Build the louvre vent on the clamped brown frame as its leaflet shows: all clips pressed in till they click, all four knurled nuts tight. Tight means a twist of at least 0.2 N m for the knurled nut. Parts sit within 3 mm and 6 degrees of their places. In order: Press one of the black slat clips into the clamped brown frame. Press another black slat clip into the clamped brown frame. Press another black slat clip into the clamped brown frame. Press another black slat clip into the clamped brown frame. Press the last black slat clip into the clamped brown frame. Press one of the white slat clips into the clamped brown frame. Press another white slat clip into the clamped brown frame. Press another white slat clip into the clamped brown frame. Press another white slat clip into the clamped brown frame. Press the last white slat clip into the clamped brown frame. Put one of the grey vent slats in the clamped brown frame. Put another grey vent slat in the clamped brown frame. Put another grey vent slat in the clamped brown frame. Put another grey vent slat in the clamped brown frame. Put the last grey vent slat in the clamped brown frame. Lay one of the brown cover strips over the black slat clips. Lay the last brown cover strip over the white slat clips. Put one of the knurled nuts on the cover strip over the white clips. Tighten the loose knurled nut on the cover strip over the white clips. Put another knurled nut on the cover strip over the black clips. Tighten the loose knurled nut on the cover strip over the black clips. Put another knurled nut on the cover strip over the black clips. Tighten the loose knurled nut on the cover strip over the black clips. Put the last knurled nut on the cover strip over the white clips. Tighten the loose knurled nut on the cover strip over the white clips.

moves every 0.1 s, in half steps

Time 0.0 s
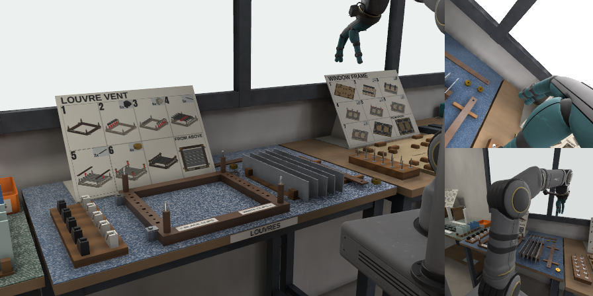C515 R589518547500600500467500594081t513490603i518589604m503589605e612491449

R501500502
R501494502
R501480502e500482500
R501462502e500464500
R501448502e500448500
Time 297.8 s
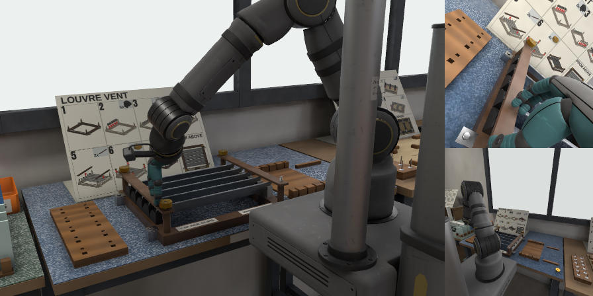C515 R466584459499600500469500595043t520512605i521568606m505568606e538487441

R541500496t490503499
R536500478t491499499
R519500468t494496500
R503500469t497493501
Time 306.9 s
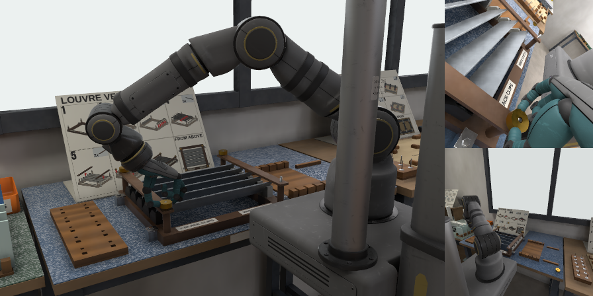C515 R471586450500600500594500534012t510523591i516557592m506538553e517504440

R499500498498562501500t509519491
R499500498500538500500
hold
hold
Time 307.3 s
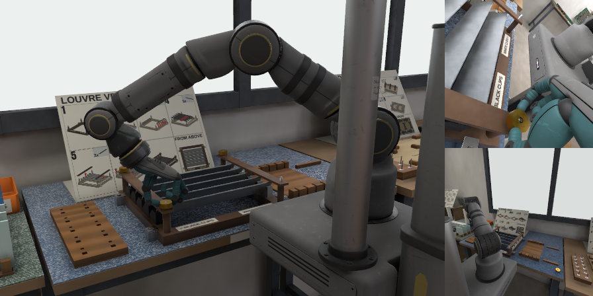C515 R471586450500600500600500509012t510523591i516557592m506538553e515506440

hold
R502502499500536500500e493514461
R502502499500564500500t511519490e486532430
R499500498501564502500e488534429
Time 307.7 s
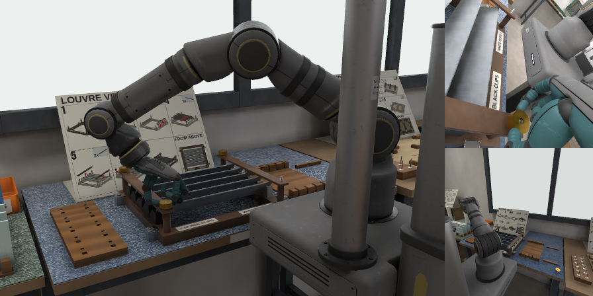C515 R471586450501600500600499494012t511522591i516556591m506538553e514508436

hold
hold
Rt502516492i502483492
R496498491498502501500t502516492
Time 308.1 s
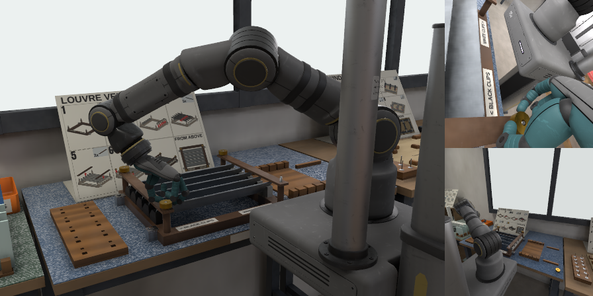C515 R471586451500600501598500478009t518525590i516555591m506538553e514511431

hold
Rt495510495i503484491
Rt498501500i502491495
Rt499494504i499500499
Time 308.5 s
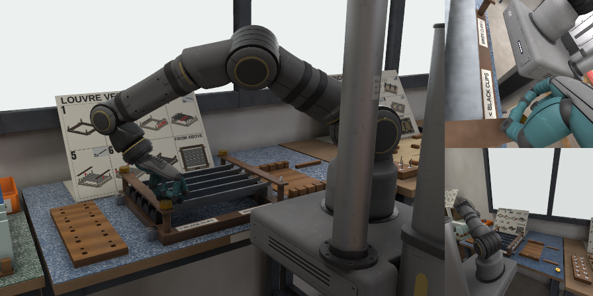C515 R472586451500600500597500477000t523538584i517552592m506538553e514510431

Rt499491505i498502500
Rt499492503i498503499
Rt498492503i499502500
Rt497490504i499503500
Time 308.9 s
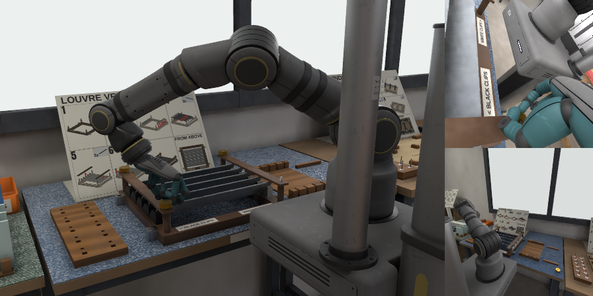C515 R471586450500600500597500477000t525537584i515556591m506538553e514510430

Rt495481507i498509500m500499503
R495502496t489476506i498510499m500500505
Rt486473504i499506499m500500505
Rt487484500i500501500m500500505
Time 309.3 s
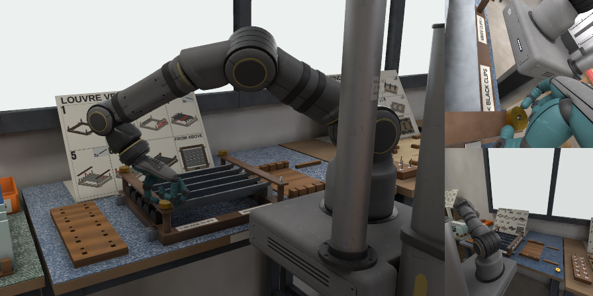C515 R470587449500600500597500477024t516514590i513565591m506537557e514511430

Rt496498500m500499504
Rt501504500m500499503
Rm500500502
hold
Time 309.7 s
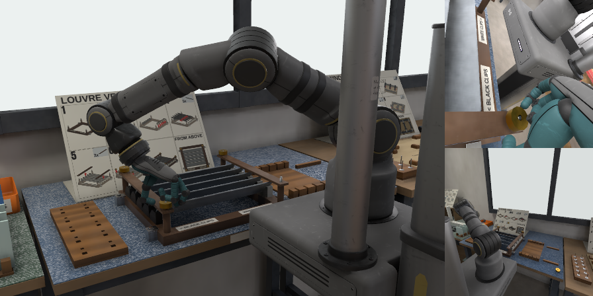C515 R471586449500600500597500477025t513513591i513564591m506536562e514511430

R501494502
R501484502t500501500
R501468502
R501450502
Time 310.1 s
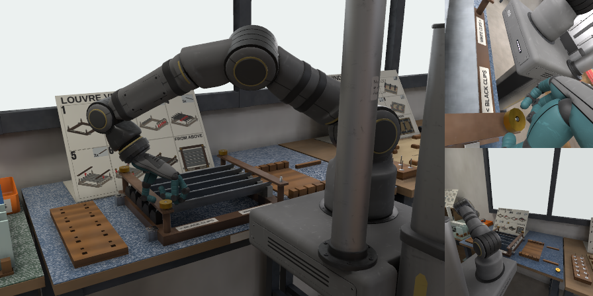C515 R471584449500600500597500477024t513514591i513564591m506537562e514510430

R501442502e513484494
R501446502
R501462502
R501478502
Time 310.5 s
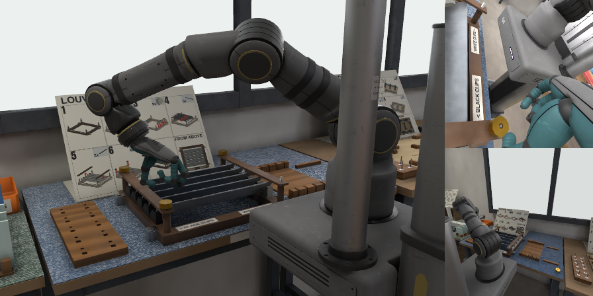C515 R471576449500600500597500477024t513514591i513564591m506537562e516507430

hold
hold
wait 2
Ri500501501
Rt501497505i500506507m499500508
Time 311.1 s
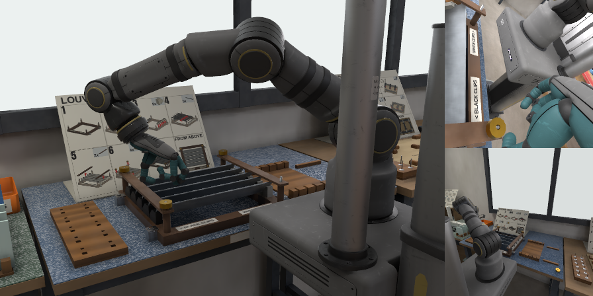C515 R471575449500600500597500477024t513514591i513565592m505537562e516507430

Rt501489512i502514513m498509527
Rt502481513i503520511m499534540
Rt501479507i504514505m500545533
Rt499487501i505506501m502542515
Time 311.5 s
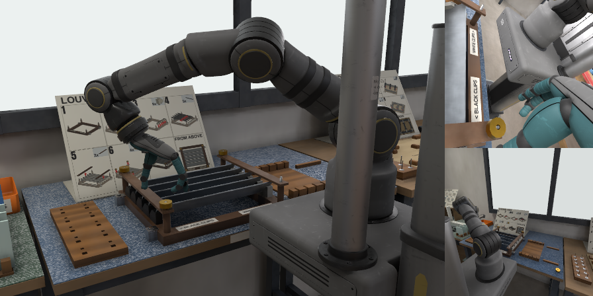C515 R471575449500600500597500477073t515493604i517586605m504572605e516507430

Rt498493498i504504499m502525502
hold
hold
Rm500502500
B498501500
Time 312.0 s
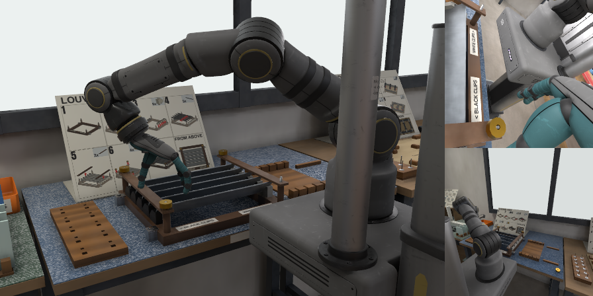C515 R471575449500600500597500477081t513489603i520588605m506589605e516507430

B489504500
B475509500
B460513499
R504498495 B450517499
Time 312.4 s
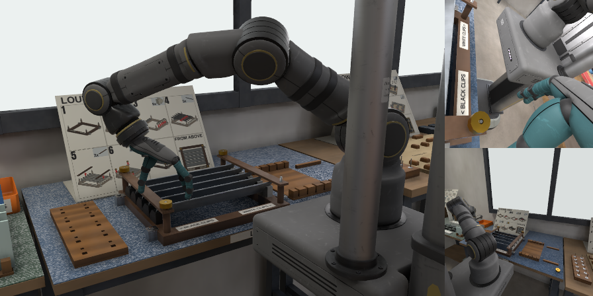C515 R472575440500600500597500477081t513489603i520588605m506590605e518507420

B445519499
B445519499
B449517500
B459514500
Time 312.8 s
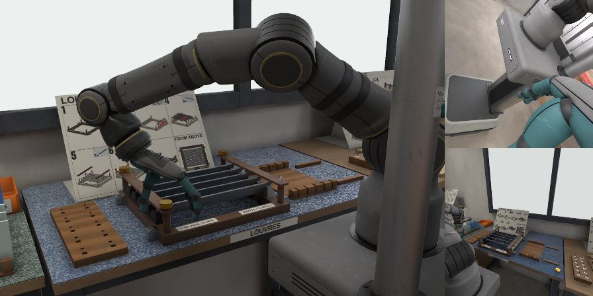C515 R478575416500600500597500477081t513489603i520588605m506590605e523507397

B472510500
B487504500
hold
hold
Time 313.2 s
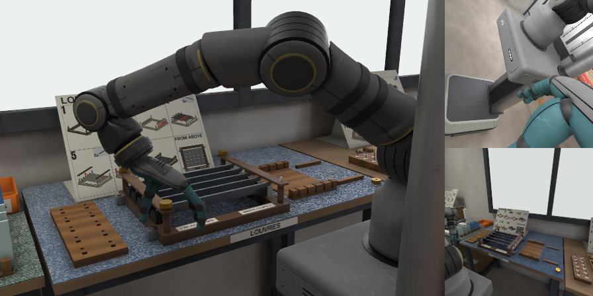C515 R480575409500600500597500477081t513489603i520588605m506590605e525507390

hold
hold
hold
hold
R511500512500498500500t500506502i500498501m500498500
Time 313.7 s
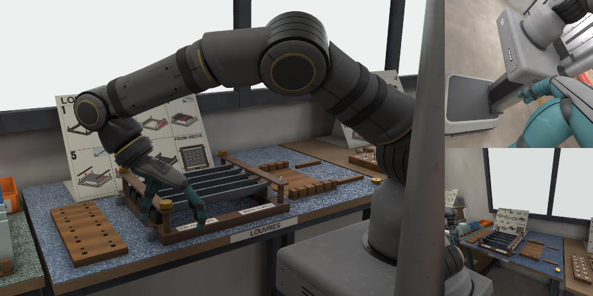C515 R480575409500600500597500477081t513489603i520588605m506590605e525507390

R523498523500494500500t500514502i500493501m500492500
R544498543500490500500t500517501i500488500m500488500
R564498563500484500500t500513500i500489500m500488500
R589498585500478500500t500511500i500490500m500488500
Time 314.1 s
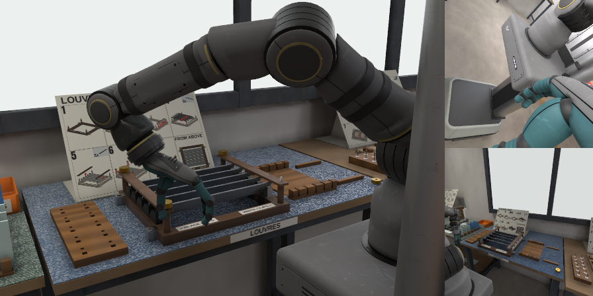C515 R485575415500600500598500482059t513505605i520576605m506579605e528503390

R607498601500474500500i500489500m500488500
R617498612500470500500t500503500i500498500m500495500
R622498616500470500500t500511499i500498500m500498500
R622498616502468499500t500501500i500498500m500498500
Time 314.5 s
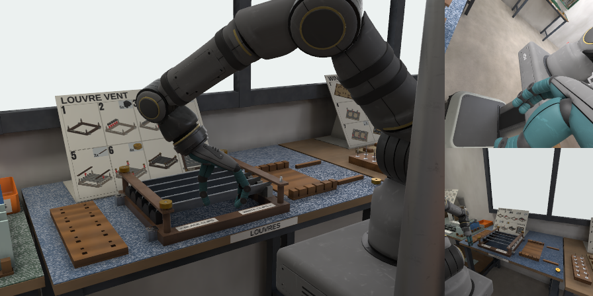C515 R503575432499600500600501497044t513513604i520570606m506569605e537494394

R625498616502468499500t500501500i500496500m500495500
R625498616502468499500t500501500i500499500m500499500
R623498617501470497500t501513498i500494499m500494499
R623498617501470497500t500499500i500498500m500499500
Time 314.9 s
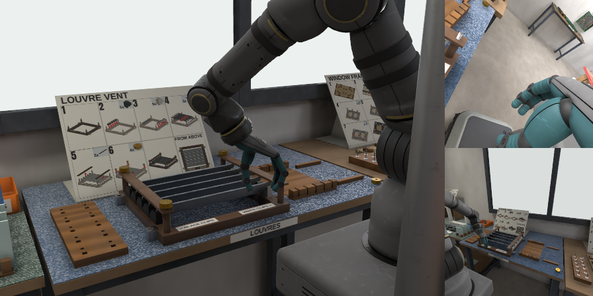C515 R523575451499600500599501514035t513518604i520566605m506566605e547487400

R623498617502470499500m500499500
R624500619502468499500e545482530
R624502619502468499500e535488530
R623504617502468499500e522494529
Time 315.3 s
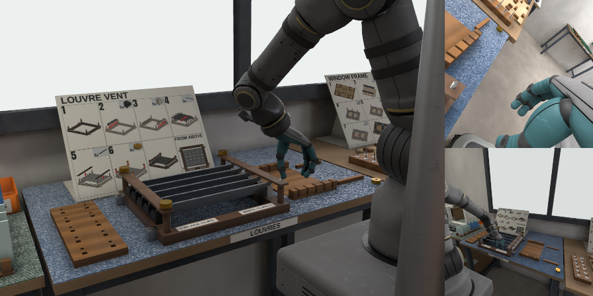C515 R542575470500600499595500531038t513514604i520565606m506565605e554484405

R623506617502470499500
R623510617502470499500
R624512619502468499500
R624516619503468501500
